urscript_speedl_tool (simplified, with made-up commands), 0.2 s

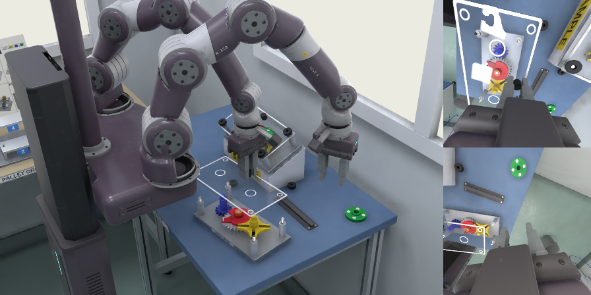R 231 787 1087, 0 100 0, 87 0 -49, 38. L 32 855 1216, 0 100 1, 77 0 64, 17. Base. Camera 998, -2 54 84, 100 4 0

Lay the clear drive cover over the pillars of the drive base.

right: speedl(in_tool([-0.001, 0.002, 0.001, 0.00, 0.00, 0.00]), a=5)
right: rq_move(151)
left: speedl(in_tool([-0.108, -0.052, 0.094, 0.00, 0.00, 0.00]), a=5)
left: rq_move(255)
set_base([0.000, 0.000, 0.00])
